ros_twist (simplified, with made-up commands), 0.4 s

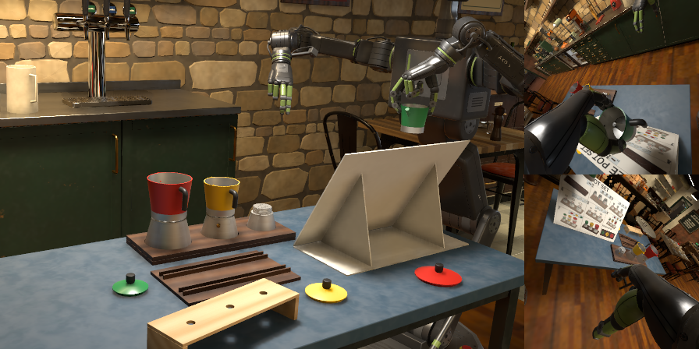R 471 -251 253, 0 0 -100, 65 76 0, 96, tips 15 -11 123, 23 105 124, 6 105 125, -10 40 66, -22 39 59. L 500 251 332, 0 0 -100, -60 80 0, 59, tips 15 -9 125, 24 -83 125, 6 -84 125, -10 -43 56, -22 -42 51. Base. Camera 1872 1204 567, -65 -71 -26, -75 66 6

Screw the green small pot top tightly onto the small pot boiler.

right_twist: {linear: {x: 0.000, y: -0.002, z: -0.001}, angular: {x: 0.00, y: 0.00, z: 0.00}}
right_gripper: {position: 0.096}
right_thumb: {thumb_x: 0.000, thumb_y: 0.000, thumb_z: 0.000}
right_index: {index_x: 0.000, index_y: 0.000, index_z: 0.000}
right_middle: {middle_x: 0.000, middle_y: 0.000, middle_z: 0.000}
right_ring: {ring_x: 0.000, ring_y: 0.000, ring_z: 0.000}
right_little: {little_x: 0.000, little_y: 0.000, little_z: 0.000}
left_twist: {linear: {x: 0.000, y: -0.002, z: 0.000}, angular: {x: 0.00, y: 0.00, z: 0.00}}
left_gripper: {position: 0.044}
left_thumb: {thumb_x: 0.000, thumb_y: 0.000, thumb_z: 0.000}
left_index: {index_x: 0.000, index_y: 0.000, index_z: 0.000}
left_middle: {middle_x: 0.000, middle_y: 0.000, middle_z: 0.000}
left_ring: {ring_x: 0.000, ring_y: 0.000, ring_z: 0.000}
left_little: {little_x: 0.000, little_y: 0.000, little_z: 0.000}
cmd_vel: {linear: {x: 0.074, y: -0.194}, angular: {z: 0.346}}
